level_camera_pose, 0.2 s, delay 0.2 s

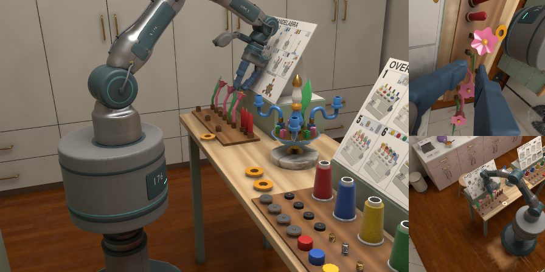R 109 410 1585, -44 88 -14, -84 -47 -26, 18. Base. Camera 1330, -2 36 93, 100 5 0
R527603646456588486416453474018 B500500500

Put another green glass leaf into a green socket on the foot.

R525609645456589486415454474018
